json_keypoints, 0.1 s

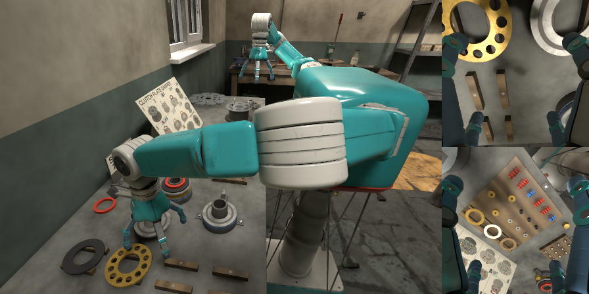R 280 -292 1152, 0 0 -100, 0 100 0, 126, tips 0 -72 123, 71 0 123, 0 71 123, -71 0 123. L 509 402 934, -1 0 -100, 62 -79 -1, 120, tips 0 66 123, 67 0 123, 0 -67 123, -66 0 123. Camera 318 713 1366, 11 -85 -51, -99 -13 1
{"right": {"points": [279.4, -291.7, 1272.1, 280.0, -365.1, 1152.3, 279.9, -219.0, 1151.8], "thumb": [0.0, -71.5, 123.3], "index": [71.3, 0.0, 123.4], "middle": [0.0, 71.3, 123.4], "ring": [-71.3, 0.0, 123.4]}, "left": {"points": [510.8, 402.2, 1054.1, 552.4, 346.9, 933.7, 465.8, 456.6, 934.5], "thumb": [0.0, 66.5, 122.9], "index": [66.5, 0.0, 123.3], "middle": [0.0, -66.6, 123.0], "ring": [-66.3, 0.0, 123.3]}}

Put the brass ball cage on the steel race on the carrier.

{"right": {"points": [279.5, -291.6, 1271.8, 280.1, -365.0, 1152.0, 280.0, -218.9, 1151.6], "index": [71.4, 0.0, 123.3], "middle": [0.0, 71.4, 123.3], "ring": [-71.4, 0.0, 123.3]}, "left": {"points": [545.7, 434.8, 1039.9, 587.8, 380.0, 919.5, 501.5, 489.5, 920.3], "thumb": [0.0, 65.9, 123.0], "index": [66.5, 0.0, 123.4], "middle": [0.0, -65.7, 123.1], "ring": [-65.7, 0.0, 123.4]}}
